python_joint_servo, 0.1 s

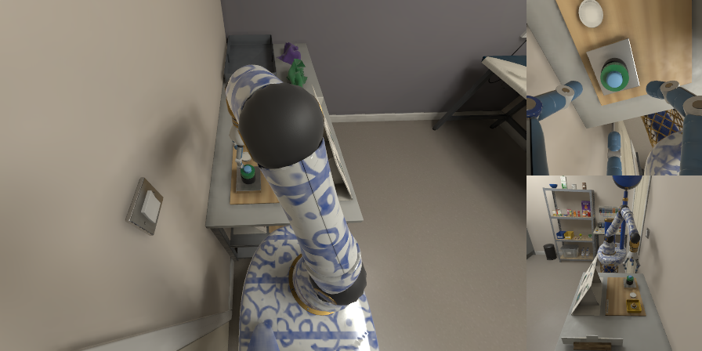R joints -54 26 -34 101 18 58 149, 460 214 197, 0 1 -100, -71 -71 -1, 84, tips 0 -50 146, 43 25 146, -44 25 146. Torso joints 583. Base. Head 0 57. Camera 10 151 754, 54 0 -84, 0 -100 0
arm.servo_j([-0.950, 0.457, -0.595, 1.768, 0.310, 1.005, 2.592])
arm.gripper.move(0.084)
arm.move_thumb(0.000, -0.050, 0.146)
arm.move_index(0.043, 0.025, 0.146)
arm.move_middle(-0.044, 0.025, 0.146)
torso.move(0.583)
base.move(0.000, 0.000, 0.000)
head.move(0.000, 0.999)

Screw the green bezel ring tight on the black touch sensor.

finish()
